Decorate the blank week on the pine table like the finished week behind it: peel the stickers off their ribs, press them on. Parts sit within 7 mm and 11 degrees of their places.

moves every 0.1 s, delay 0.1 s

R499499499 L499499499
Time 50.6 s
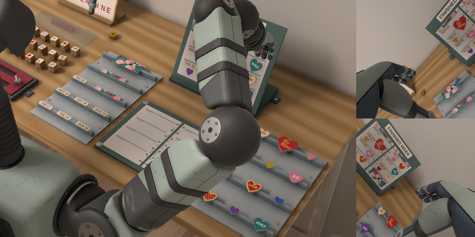C545 R540684475500600500554501584081t513490603i518589604m503590605r489590602e521649391 L458686539500600499446500416080t513510603i518411604m503411605r489410602e384644490

B496496504
B487487513
B477476523
L500497494 B472471528
B475474525
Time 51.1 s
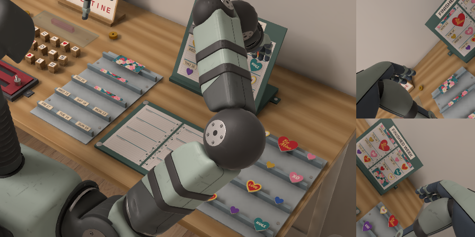C545 R538684472500600499550501587081t513490603i518589604m503590605r489590602e523649387 L453686532500600499450499413080t513510603i518411604m503411605r489410602e382644482

B485485514
hold
hold
hold
hold
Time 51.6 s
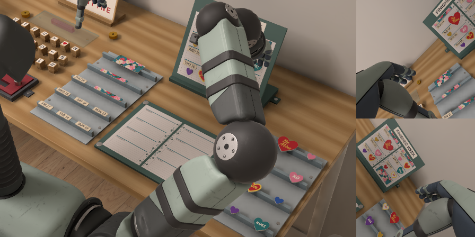C545 R538684470499600499546501589081t513490603i518589604m503590605r489590602e526649383 L451686526500600499453499412080t513510603i518411604m503411605r489410602e382644471

hold
hold
hold
hold
hold
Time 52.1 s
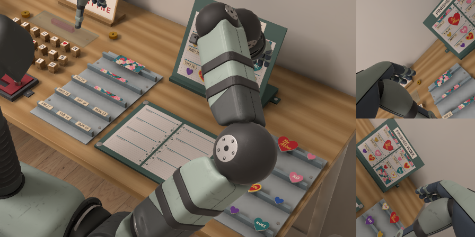C545 R538684468499600500547501589081t513490603i518589604m503590605r489590602e526649383 L451686525500600499453499412080t513510603i518411604m503411605r489410602e381644471

hold
hold
Li499500500m500507500r500502500
Li497500500m500525495r500521501
Li496500500m501544478r501546487
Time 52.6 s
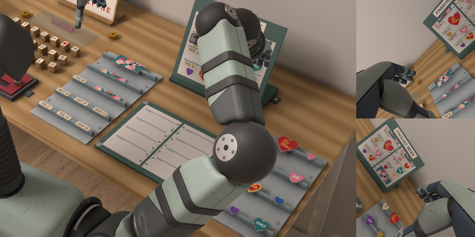C545 R538684468499600500547501589081t513490603i518589604m503590605r489590602e526649383 L451686525500600499453499412080t513510603i517411604m503415605r489412602e381644471

Li496500500m502543461r502550465
Lm501526464r502533455
Lm500508483
Lm500502494
Lm500500497r500500496
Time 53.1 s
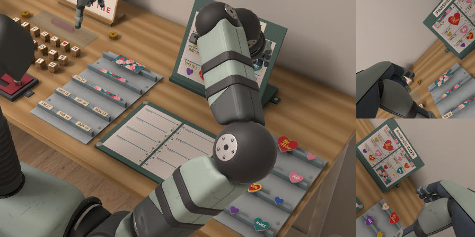C545 R538684468499600499547501589081t513490603i518589604m503590605r489590602e526649383 L451686525500600499453499412060t513511603i513412604m505463566r492467558e381644471

Lr500499498
Ri499500500m500493500r500498500
Ri497500500m500474495r500479500
Ri496500500m501455478r501454487
Ri496500500m502457461r502450465
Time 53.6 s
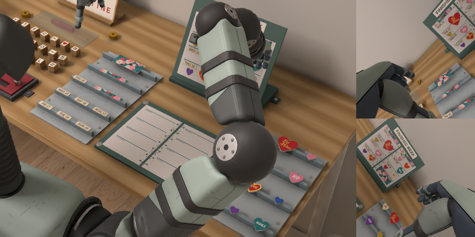C545 R538684468499600499547501589078t513490603i516589604m503571603r489576603e526649383 L451686525500600499453499412060t513511603i513412604m505463563r492466556e381644471

Rm501475464r502468455
Rm501492480r501490469
Rm500499493r501499486
Rr500500496
R499500500t500502501i500494502 L499500500t500498501i500502501
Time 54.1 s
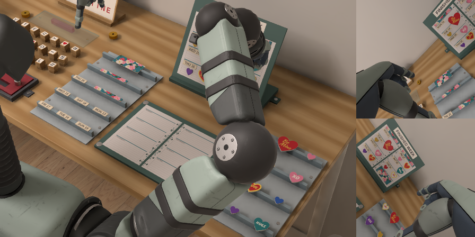C545 R538684468499600499547501589061t513489603i513589604m505537564r492534557e526649383 L451686525500600499453499412060t513511603i513412604m505463563r492466556e381644471

R501501501500499501500t500505501i500490498r500500499 L498502501500500499500t500495501i500506501
R503505503501497502500t500508501i500488494 L496505502499501498500t500492500i500509497
R505512507501494504500t500510497i500489489 L493511505498502497500t500490497i500510493
R507518510501492505500t500510493i500491488 L491518507497502496500t500490494i500509489
R510525512501490506500t500507494i500491493 L489525509496502494500i500509489
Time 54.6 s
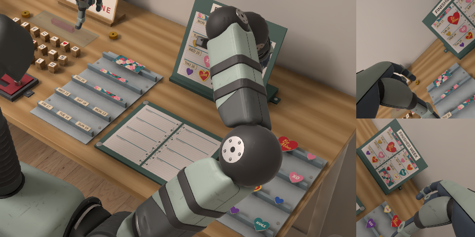C545 R540688471495600500541502591044t512498603i513572597m505537563r492534556e529651383 L449689527503600497452499412045t512502603i513425600m505463563r492466556e378646473

R511531513502489507500i500497496 L488530510496502494500i501509493
R510535513502489507500t500498491i500497499 L488533510497502494500i501509497
R510537513502489507500t499500489i500496500 L488536510497503494500t499505490i501510499
R511539513502490507500t500505491 L488538510496503494500t499501488i501510500
R511541514502490507500t501509494i500498500 L488540510496502494500t500495491i501505500
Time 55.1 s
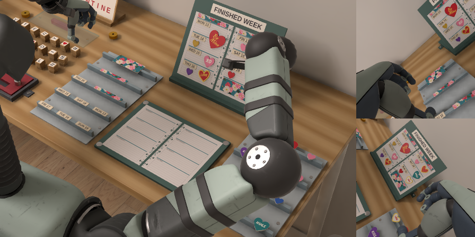C545 R545706478483598501522503598032t513506595i513564591m505537563r492534556e538661386 L444706532514599490448499415030t513495598i514440591m505463563r492466556e366656481

R511543514502489507500t500502500i500499500m501500499 L489542510496502493500t500491494i500504500
R511545514502489507500t500500501i501497499m501500497r500500498 L489543509496503493500t501490497i500502500
R510546513502489507500t500500499i500500499m500500499r500500499 L488545510497503494500t501490499e484533513
R510547513502490507500t500502497i500501500m500500501 L489546510497502494500t501490500
R510545513502491507500t500502498r500500501 L490544509497502494500t499500500i501503499m500500499
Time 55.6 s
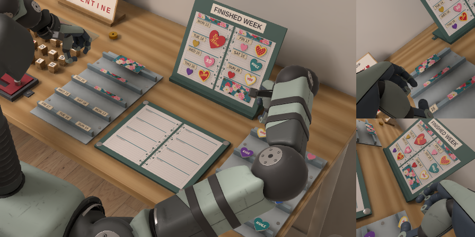C545 R551730486470595498502502600026t513511592i514562591m505537561r492534555e544674394 L439730537525595483444499417015t514482591i514445592m505463563r492466556e355672488

R508540511502492506500t500502499i500500501 L491539507497502495500t500502499m500500497r500500498
R505529507502493504500t500503500i500497500m500500499r500500499 L493528505498502496500t500500499i499500500m501500500r500501500
R503518504502496502500t500501500i499500500m500499500r500500501 L495518502t501496500i499499501m500500501
R501508501i500500499r500500501 L497507500r500500501
Rt501501500i500502500r500500501 L499502499t500497500
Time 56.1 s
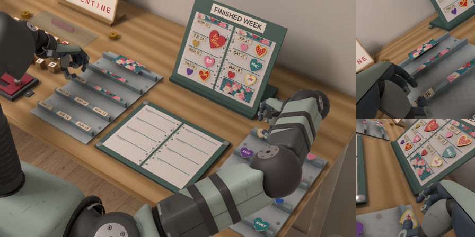C545 R554746490463593497490499599022t513514590i514562591m505536562r492534555e545686405 L435746540530593478442500419011t514479590i515446592m505463562r492467555e351683491

R500499499500500500500i500501500 Li500502499m500500499r500499499
Lt500498500i500500499m500500501r500499500
Rm500501500 Lm500500501r500500501
Li500499500m500500501r500501501
hold
R499498498 L499498499
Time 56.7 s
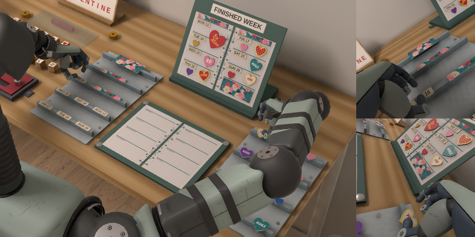C545 R554746490463593497490499599022t514516590i514563591m505537563r492534556e544686405 L435746540530593478442500419008t514476590i515445591m505464563r492466556e351683491

L499498498
hold
R499499499 L500499499
hold
hold
R499502499
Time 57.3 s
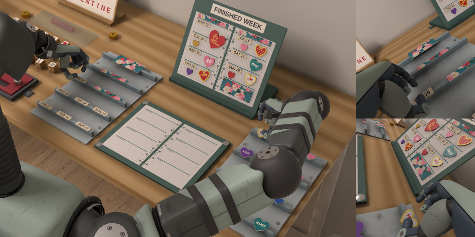C545 R554746490463593497490499599022t514516590i514563591m505537563r492534556e545686405 L435745540530593478442500419008t514476590i515445591m505464563r492467556e351683491

R499508498500501500500
R499510498
R500508499
R500505499
R499503499
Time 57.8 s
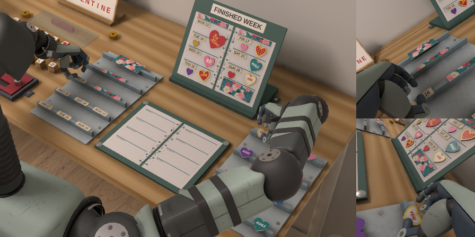C545 R554750490462593497491499600022t514516590i514563591m505537563r492534556e545688405 L435745540530593478442500419008t514476590i515445591m505464563r492467556e351683491

R499501499
hold
Rt500502500i500498500
Rt500505500i500495500
hold
Ri500495500
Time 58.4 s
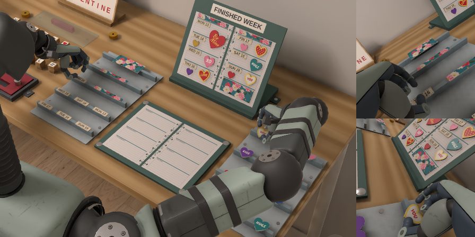C545 R554751490462593497491499600018t514518591i514560591m505537563r492534556e545688405 L435745540530593478442500419008t514476590i515445591m505464563r492467556e351683491

Rt500498500i501495500
hold
Rt500500499i500499500
Rt500503499i500499499m500500498r500500498
Rm500500497
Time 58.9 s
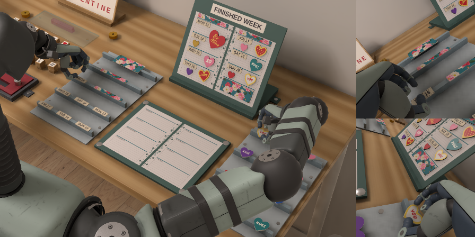C545 R554751490463593497491499600017t514517590i515556592m505537563r492534556e545688405 L435746540530593478442500419008t514476590i515445591m505464563r492467556e351683491

Ri500498499r500500497
Rm500500497
Rr500500498
Rm500500498r500501498
hold
R499497499
R499495499
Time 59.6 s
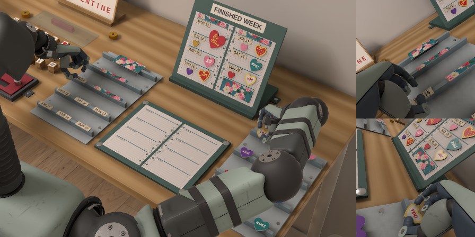C545 R554751490463593497491499600016t514519591i514557591m505537558r492535551e545688405 L435745540530593478442500419008t514476590i515445591m505464563r492467556e351683491

R499493499
R499492499
R499492499
hold
R500498499
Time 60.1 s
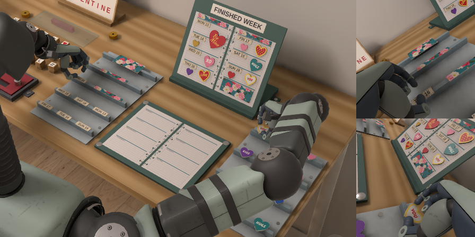C545 R554747490463593497491499600016t514519591i514557592m505537558r492535551e545687404 L435745540530593478442500419008t514476590i515445591m505464563r492467556e351683491

hold
hold
R494498497
R487497493e503501492
R478496488500501499500
R469497483
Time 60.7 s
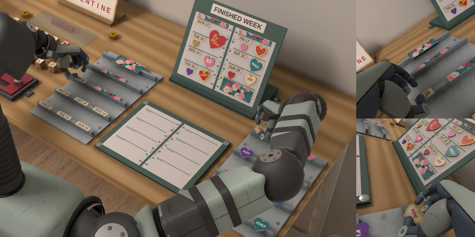C545 R551747489462593497491499600016t514519591i514557592m505537558r492535551e546686402 L435746540530593478442500419008t514476590i515445591m505464563r492467556e351683491

R462498481
R459499479
R458500479
R457500479
R457500479
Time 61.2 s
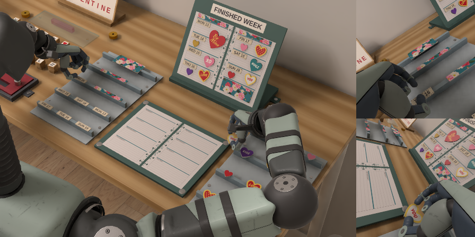C545 R532746479463593498492499600016t514519591i514557592m505537558r492535551e549686388 L435745540530593478442500419008t514476590i515445591m505464563r492467556e351683491

R458501479
R460504480
R465506482
R474508487
R484509492e501506501
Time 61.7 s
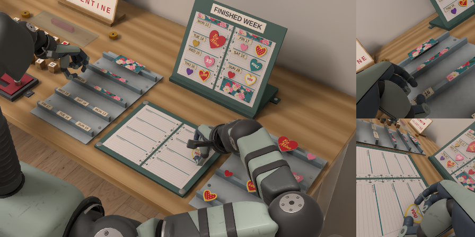C545 R511748469463593498492499600016t514519591i514557592m505537558r492535551e550687380 L435745540530593478442500419008t514476590i515445591m505464563r492467556e351683491

R492506495e501506502
hold
R499500499500500500500
hold
L499500499
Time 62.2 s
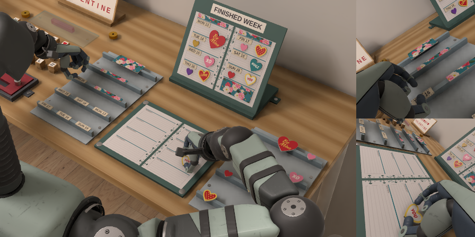C545 R507750467463593497492500600016t514519591i514557592m505537558r492535551e550688380 L435745540530593478442500419008t514476590i515445591m505464563r492467556e351683491

R500503499 L499504500
R500506499500499500500 L499509501499500499500
R499506499 L499509501
R499504500499499500500 L499507500
R499503499
